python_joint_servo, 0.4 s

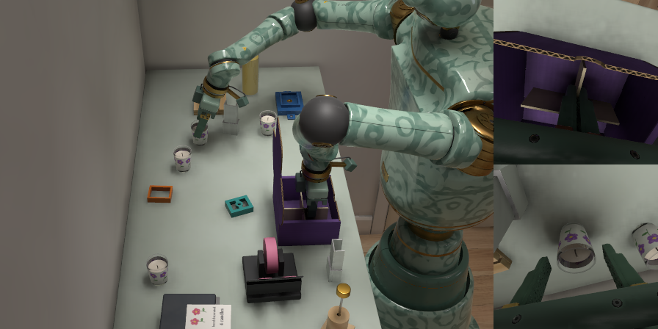R joints 80 42 -85 84 -141 81 -150, 609 -268 62, 34 -3 -94, 12 99 1, 70. L joints 116 7 -137 120 96 -50 121, 340 63 38, 1 -1 -100, 2 100 -1, 2. Torso joints 322. Base. Camera 571 1191 1170, -5 -76 -65, -100 6 0
right.servo_j([1.394, 0.735, -1.489, 1.460, -2.461, 1.407, -2.614])
right.gripper.move(0.070)
left.servo_j([2.022, 0.115, -2.386, 2.101, 1.677, -0.871, 2.116])
left.gripper.move(0.002)
torso.move(0.322)
base.move(0.000, 0.000, 0.000)

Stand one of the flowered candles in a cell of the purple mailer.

right.servo_j([1.393, 0.735, -1.489, 1.458, -2.459, 1.406, -2.616])
right.gripper.move(0.042)
left.servo_j([2.023, 0.106, -2.386, 2.095, 1.688, -0.877, 2.115])
left.gripper.move(0.020)
